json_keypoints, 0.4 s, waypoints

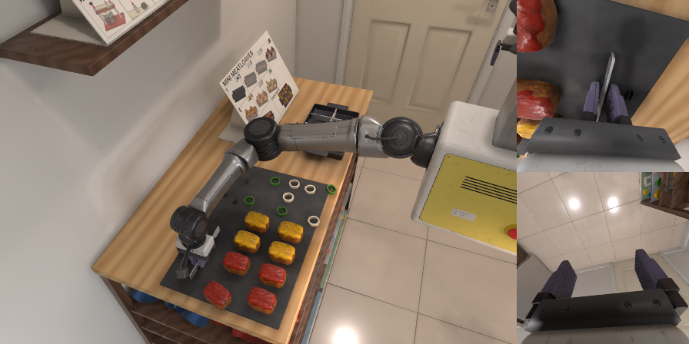R 598 5 300, 0 0 -100, 0 100 0, 94. L -360 648 31, 0 0 -100, -10 99 0, 15. Base. Camera -783 178 992, 60 36 -72, 47 -88 -5
{"right": {"points": [597.8, 4.7, 420.1, 597.7, -52.3, 300.1, 597.8, 61.7, 300.1]}, "left": {"points": [-359.9, 648.3, 151.3, -361.4, 665.9, 31.3, -357.8, 630.7, 31.3]}, "base": [0.0, 0.0, 0.000]}

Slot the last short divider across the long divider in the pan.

{"right": {"points": [597.9, 4.7, 419.8, 597.8, -52.3, 299.8, 597.8, 61.7, 299.8]}, "left": {"points": [-359.8, 648.2, 151.8, -360.7, 658.5, 31.9, -358.6, 638.2, 31.8]}, "base": [-0.1, -0.1, 0.000]}
